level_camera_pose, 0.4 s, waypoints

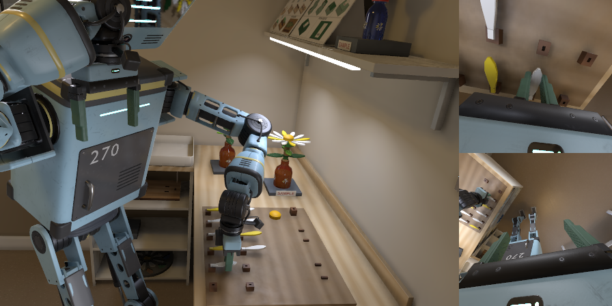R -211 213 640, 0 100 0, -52 0 -85, 110. L 48 701 876, 0 100 2, 10 2 -100, 19. Base. Camera 733, 3 36 93, 100 -7 0
R447553410500600500448500415110 L512675469500600502510502400019 B500500500

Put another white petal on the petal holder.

L512669469499600501510501401009
